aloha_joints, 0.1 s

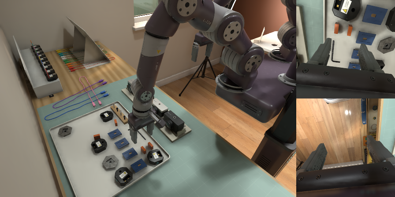R joints -39 19 16 106 0 39 39, 348 45 220, 0 0 -100, 0 100 0, 94. L joints 72 45 5 116 4 13 -75, 174 535 82, 2 2 -100, -1 100 2, 64. Torso joints 769. Base. Camera -245 797 657, 65 -45 -62, -57 -82 0
[1.263, 0.785, 0.090, 2.017, 0.066, 0.225, -1.315, 0.68, -0.679, 0.337, 0.273, 1.852, 0.002, 0.679, 0.677, 1.00, 0.769, 0.000, 0.000, 0.000]

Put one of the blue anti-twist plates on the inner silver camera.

[1.292, 0.882, 0.048, 1.868, 0.010, 0.325, -1.281, 0.68, -0.677, 0.336, 0.273, 1.854, 0.001, 0.680, 0.676, 1.00, 0.770, 0.000, 0.000, 0.000]
